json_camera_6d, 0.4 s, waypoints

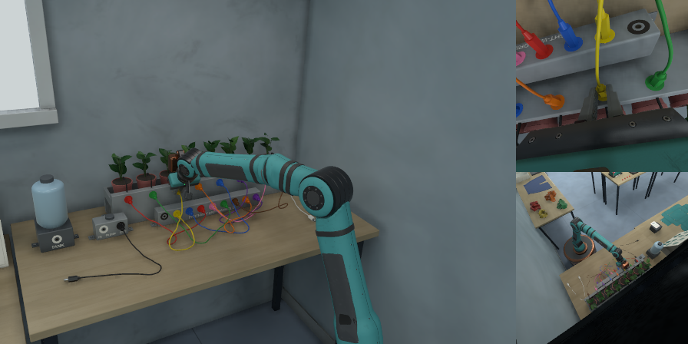R -310 72 1776, -36 46 81, -86 16 -48, 16. Camera 910, 5 -91 -40
{"arm": {"position": [-0.310, 0.072, 1.776], "rotation": [0.352, 0.872, -0.341, -0.862, 0.160, -0.481], "gripper": 0.016}}

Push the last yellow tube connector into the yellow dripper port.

{"arm": {"position": [-0.309, 0.071, 1.773], "rotation": [0.354, 0.871, -0.340, -0.861, 0.161, -0.482], "gripper": 0.029}}
